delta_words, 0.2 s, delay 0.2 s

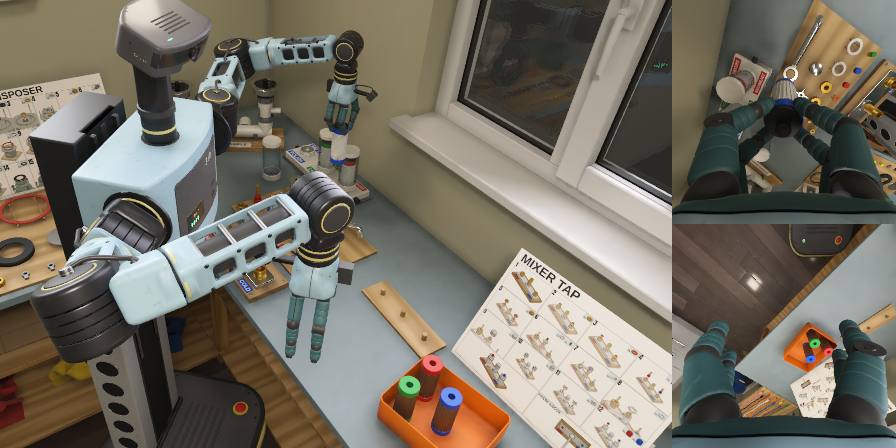R 15 659 583, 0 100 0, 18 0 98, 112, tips 19 -66 131, 19 66 131, -19 66 131, -19 -66 131. L 73 750 1353, 0 100 -1, -46 -1 -89, 16, tips 19 16 129, 19 -17 130, -19 -18 130, -19 17 130. Base. Camera 1061, 5 63 78, 100 -8 0

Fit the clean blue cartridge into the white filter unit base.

R right 0 L left 38 up 1 away 114 tipaway 0 close 15t499483493i502529484m502531483r502470484 B500500500
